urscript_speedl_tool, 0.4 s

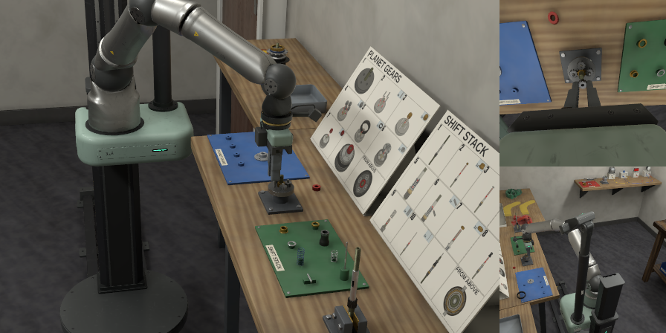R 79 790 1531, 0 100 0, 23 0 -97, 14. Base. Camera 865, 1 45 89, 100 -3 0

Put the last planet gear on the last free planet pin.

speedl(in_tool([0.000, 0.000, 0.039, 0.00, 0.00, 0.00]), a=5)
rq_move(255)
set_base([0.000, 0.000, 0.000])
